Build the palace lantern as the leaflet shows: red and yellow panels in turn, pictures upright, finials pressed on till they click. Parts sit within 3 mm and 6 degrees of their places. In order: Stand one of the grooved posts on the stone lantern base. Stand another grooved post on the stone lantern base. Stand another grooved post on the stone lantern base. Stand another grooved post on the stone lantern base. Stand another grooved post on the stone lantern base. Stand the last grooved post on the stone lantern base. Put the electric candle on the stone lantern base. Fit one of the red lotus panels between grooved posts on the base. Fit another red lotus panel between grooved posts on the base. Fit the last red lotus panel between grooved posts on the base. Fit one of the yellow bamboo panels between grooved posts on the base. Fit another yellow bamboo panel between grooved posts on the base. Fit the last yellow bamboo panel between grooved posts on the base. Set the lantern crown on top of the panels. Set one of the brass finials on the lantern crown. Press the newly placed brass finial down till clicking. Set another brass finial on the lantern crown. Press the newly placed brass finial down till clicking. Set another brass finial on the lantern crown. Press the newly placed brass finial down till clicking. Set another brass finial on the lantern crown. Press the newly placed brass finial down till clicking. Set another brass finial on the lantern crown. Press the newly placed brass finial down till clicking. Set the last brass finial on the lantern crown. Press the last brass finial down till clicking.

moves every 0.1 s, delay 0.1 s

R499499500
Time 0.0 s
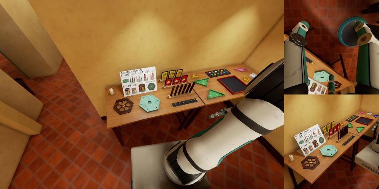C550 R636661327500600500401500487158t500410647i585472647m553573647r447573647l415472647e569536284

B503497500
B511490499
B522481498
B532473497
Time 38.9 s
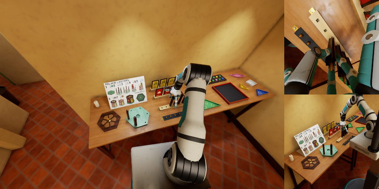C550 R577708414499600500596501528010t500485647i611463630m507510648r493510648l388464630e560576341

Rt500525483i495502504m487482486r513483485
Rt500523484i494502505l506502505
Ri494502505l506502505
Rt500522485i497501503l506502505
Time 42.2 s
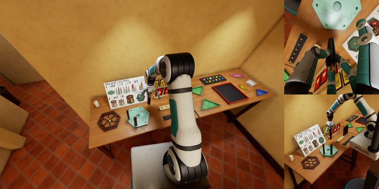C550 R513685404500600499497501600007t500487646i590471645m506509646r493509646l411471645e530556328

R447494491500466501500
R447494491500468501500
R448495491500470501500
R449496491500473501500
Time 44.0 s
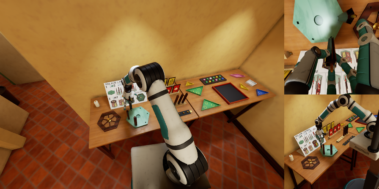C550 R470699397500600499425500566007t500487646i589471645m507508646r494509646l411471645e507568330

R502498499
hold
hold
hold
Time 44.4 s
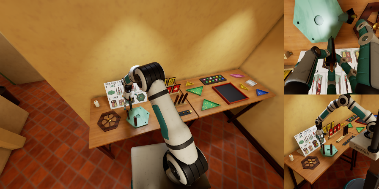C550 R470699397500600499425500566007t500487646i589471645m507508646r494509646l411471645e507568330

R501500499
R501502499
R501504499
R501505500
R501505500
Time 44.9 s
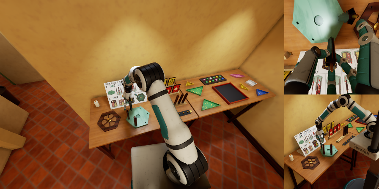C550 R470700397500600499425500566007t500487646i589471645m507508646r494509646l411471645e507569330

R502504499
R502504499
R501504499
R501504499
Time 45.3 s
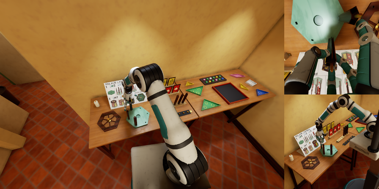C550 R471703397500600499425500566007t500487646i589471645m507508646r494509646l411471645e507570331

R501505499
R501505499
R501504499
R501504499
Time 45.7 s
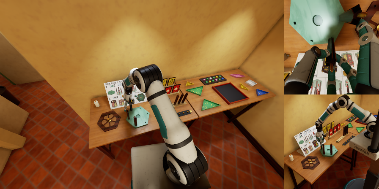C550 R470705397500600499425500566007t500487646i589471645m507508646r494509646l411471645e506572332

R501505499
R501505499
hold
R501499499
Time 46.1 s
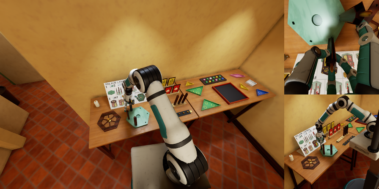C550 R470707397500600500425500566007t500487646i589471645m507508646r494509646l411471645e506573333

hold
R501499499
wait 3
R502498499t500516490m491486490r510487490
Rt500506497m497495497r503496497
Rt500499500m500501500r500501500
hold
Rt500500499m500500499r500500499
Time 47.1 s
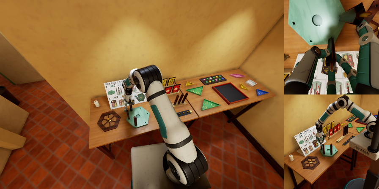C550 R470707397500600499425500566010t500485646i589471645m508510647r493510647l411471645e506573333

Rt500500499m500500499r500500499
Rt500498499m502502499r498502499
Rt500493500i508497496m505507500r495507500l492498496
Rt500493500i515495491m505507500l487496493
R501493499t500496501i516495490m503505501l487496492
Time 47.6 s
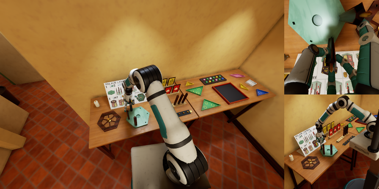C550 R470707397500600499425500566020t500480646i593470643m510513646r490514646l407470643e506573333

R501484499t500500501i514495490l487496491
R501471499i510497493l489496491
R501458499i507498494l492497493
R505453500500501500500l495498496
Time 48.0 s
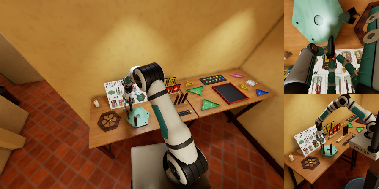C550 R470698397500600500425500566026t500479647i610464632m513517647r488517646l391465633e507569330

R512455501500503500500l497499498
R525467503500509500500
R539482506500515500500
R550494507500520500500
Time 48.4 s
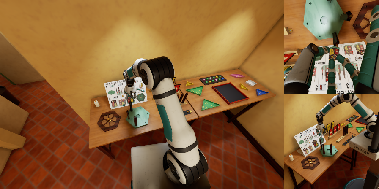C550 R478682398500600500432500573026t500479647i612464630m513517647r488517646l387463629e513559325

R555498508500524500500
R557499508500528499500
R557499508500530499500
R557499508500531500500
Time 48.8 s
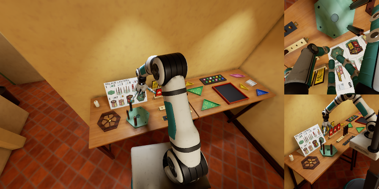C550 R501681402500600500464500593026t500479647i612464629m513517647r488517646l387463629e523555325

R557499508500533500500
R557499509500534499500
R557499509500534499500
R557499509500534500500
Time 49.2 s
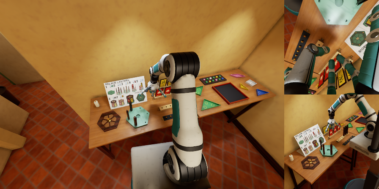C550 R526681407500600500514500599026t500479647i612464629m513517647r488517646l387463629e534555327

R557499508500534500500
R557499508500533499500
R557499508500532499500
R556499508500531499500
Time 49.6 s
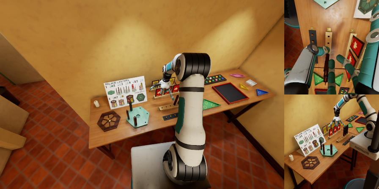C550 R550681411500600499561501580026t500479647i612464629m513517647r488517646l387463629e544557329

R556499508500530499500
R557499508501527500500i501500500
R557500508501525500500
R549506507500521499500
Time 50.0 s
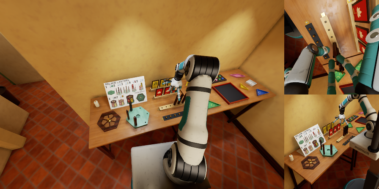C550 R575681415499600500589501546026t500479647i613464629m513517647r488517646l387463629e555561332

R538517506500515499500
R524530503500508499500
R510542501
R501543499501500500500
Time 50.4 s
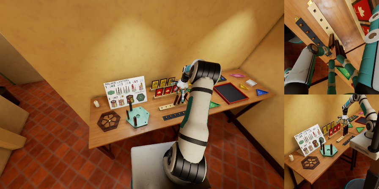C550 R589691417500600499596500528026t500479647i613464629m513517647r488517646l387463629e563570337

R499536498501500500500
R500525498
R500518499
R499511499
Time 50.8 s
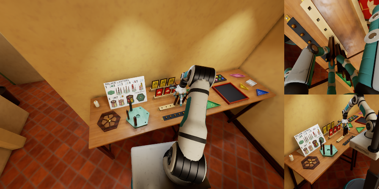C550 R589706417500600499596500528026t500479647i613464629m513517647r488517646l387463629e565579341

hold
hold
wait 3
R499499499
hold
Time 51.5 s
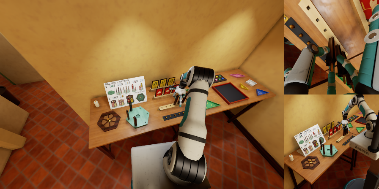C550 R589708417500600500596500528026t500479647i613464629m513517647r488517646l387463629e566580342

hold
Rt500501500
Rt500504500m498497500r502497500
Rt500505500m497496500
Rt500505500m497496500r502496500
Rt500505500m497496500r503496500
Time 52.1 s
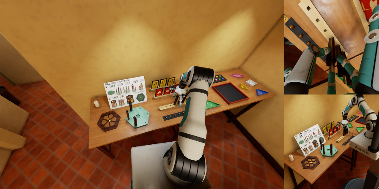C550 R589708417500600500596500528021t500482647i613464629m511515647r489516646l387463629e565580342

Rt500505500m497496500r503496500
Rt500505500m497495500r503496500
Rt500502500m498497500r503496500
Rt500506497i499500501m496495497r503496498
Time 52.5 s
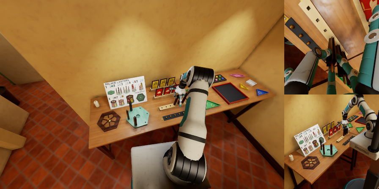C550 R589708417500600500596500528012t500487647i613464629m508511648r491512647l387463629e565580342

Rt500515490i496501503m492489491r507490492l503501502
Rt500523484i494501505m487483486r511484487l506502505
Rt500524483i494502505m487482485r512483486l508502506
Ri494502505l506502504
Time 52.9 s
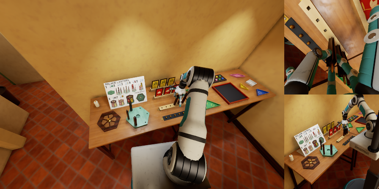C550 R589708417500600500596500528008t500489646i609465632m507510647r492510646l392465634e565580342

Rt500522484i494502505l503501502
Ri494502505
Ri494502504l498500499
R500494499
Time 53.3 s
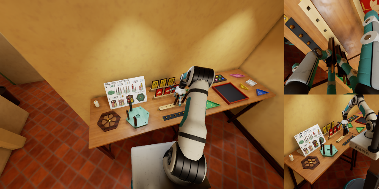C550 R589708417500600500596500528008t500489646i603467638m507510647r492510646l403468642e565580342

R500487499
R499477499i495501503l499499499
R499467499i494502503
R493464494500502500500
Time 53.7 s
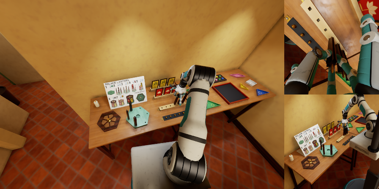C550 R589703417500600500596500528008t500490646i598468641m507510647r492510646l400468640e565577340

R483467488500504500500l501501501
R471476480500507500500i496501502l502501501
R461487474500511500500
R455493471499514500500
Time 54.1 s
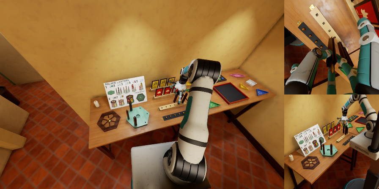C550 R582690413500600500598500522008t500490646i592470644m507510647r492510646l401468641e560565334

R454495470499516500500l502501501
R455495470500517500500l503501502
R456495470500517500500
R456494471500518501500
